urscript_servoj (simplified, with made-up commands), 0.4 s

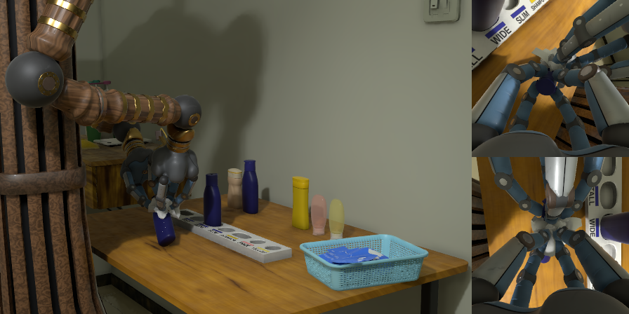R joints -11 -35 -13 117 20 -75 58, 220 19 106, -4 46 -89, 75 -57 -33, 0, tips 0 -9 181, 13 3 182, 2 10 180, -12 -3 181. L joints -30 -42 13 107 68 -60 92, 214 73 99, 5 -78 -62, 20 -60 77, 23, tips 0 19 177, 24 4 181, 11 -24 178, -18 -9 176. Torso joints 572. Camera -340 -1623 495, 42 90 -15, 91 -42 -1
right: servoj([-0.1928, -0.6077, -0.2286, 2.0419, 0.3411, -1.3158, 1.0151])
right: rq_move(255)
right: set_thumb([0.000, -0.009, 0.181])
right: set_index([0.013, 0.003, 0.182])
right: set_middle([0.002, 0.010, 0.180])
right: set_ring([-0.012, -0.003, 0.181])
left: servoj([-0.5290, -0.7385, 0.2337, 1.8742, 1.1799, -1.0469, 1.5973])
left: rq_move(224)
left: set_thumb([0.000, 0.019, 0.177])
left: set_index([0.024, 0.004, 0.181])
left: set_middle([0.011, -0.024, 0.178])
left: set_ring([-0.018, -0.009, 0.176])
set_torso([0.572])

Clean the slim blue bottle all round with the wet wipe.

right: servoj([-0.1939, -0.6099, -0.1092, 1.9612, 0.5359, -1.2665, 0.8513])
right: set_thumb([0.000, 0.017, 0.164])
right: set_index([-0.023, 0.000, 0.155])
right: set_middle([0.000, -0.022, 0.156])
right: set_ring([0.023, 0.000, 0.156])
left: servoj([-0.5134, -0.7334, 0.2283, 1.8768, 1.1701, -1.0620, 1.6763])
left: rq_move(243)
left: set_thumb([0.000, -0.003, 0.163])
left: set_index([-0.018, 0.000, 0.152])
left: set_middle([0.000, 0.012, 0.155])
left: set_ring([0.013, 0.000, 0.154])
